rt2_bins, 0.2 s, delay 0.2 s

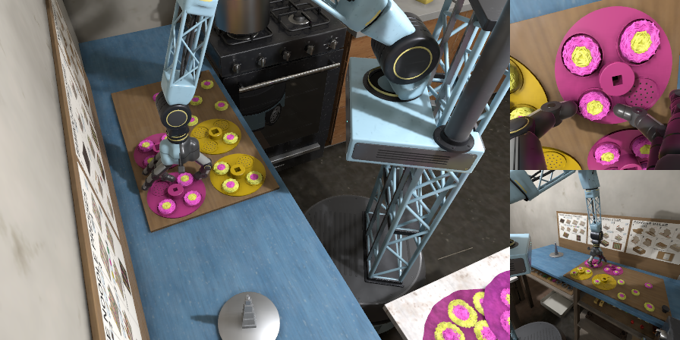R 638 172 27, 4 1 -100, 96 28 4, 56, tips 0 -40 164, 30 119 162, 0 39 166, -30 120 161. Base. Camera 294 915 947, 11 -66 -75, -99 -15 -1

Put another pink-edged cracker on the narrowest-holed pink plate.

0 128 126 138 128 128 128 160 128 128 129 128 129 128 128 128 128 128 129 126 128 128 128
